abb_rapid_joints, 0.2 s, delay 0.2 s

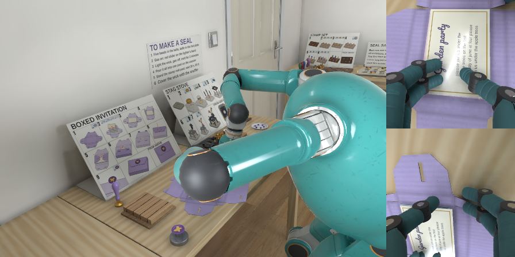R joints 115 39 -86 127 73 -85 -72, 369 -2 30, 22 0 -98, -97 -12 -22, 30, tips 0 -24 145, 12 23 146, -12 24 147. L joints 92 89 -82 135 82 -35 75, 409 141 26, 17 -54 -82, -98 -16 -10, 22, tips 0 21 145, 12 -20 146, -12 -17 146. Torso joints 367. Base. Camera 65 953 607, 38 -85 -37, -92 -38 -7
T_ROB_R: MoveAbsJ [115.3,38.8,-85.7,127.1,73.4,-84.9,-71.8], vmax, fine, tool0;
T_ROB_R: g_MoveTo 29.6;
T_ROB_R: Set_thumb [0.0,-23.6,145.1];
T_ROB_R: Set_index [11.5,22.7,146.2];
T_ROB_R: Set_middle [-11.5,23.6,146.7];
T_ROB_L: MoveAbsJ [91.9,89.3,-81.6,134.6,81.9,-35.2,75.0], vmax, fine, tool0;
T_ROB_L: g_MoveTo 22.1;
T_ROB_L: Set_thumb [0.0,20.7,145.1];
T_ROB_L: Set_index [11.5,-19.7,146.2];
T_ROB_L: Set_middle [-11.5,-17.3,145.8];
Set_torso [366.6];
Set_base [0.0,0.0,0.0];

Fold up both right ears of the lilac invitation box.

T_ROB_R: MoveAbsJ [115.8,39.3,-85.2,126.0,74.1,-84.9,-73.1], vmax, fine, tool0;
T_ROB_R: g_MoveTo 14.8;
T_ROB_R: Set_thumb [0.0,-23.8,145.2];
T_ROB_R: Set_index [11.5,22.8,146.1];
T_ROB_R: Set_middle [-11.5,14.3,144.7];
T_ROB_L: MoveAbsJ [91.0,88.2,-82.6,132.9,83.0,-35.1,73.8], vmax, fine, tool0;
T_ROB_L: g_MoveTo 29.0;
T_ROB_L: Set_index [11.5,-19.6,146.1];
T_ROB_L: Set_middle [-11.5,-30.4,150.8];
Set_base [0.1,0.1,0.0];
